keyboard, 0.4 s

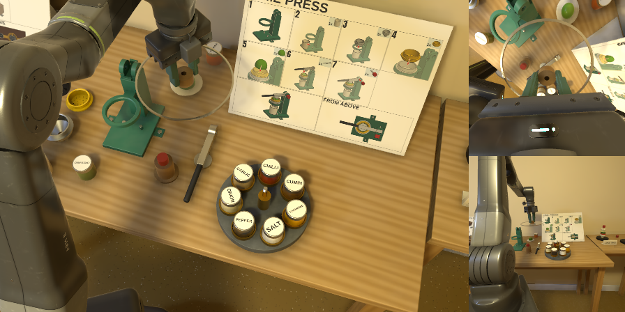R -99 723 598, -1 100 0, 77 1 64, 34. Base. Camera 957, 0 87 50, 100 0 0

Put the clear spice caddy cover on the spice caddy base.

> d62 f23 s72 q2 x11
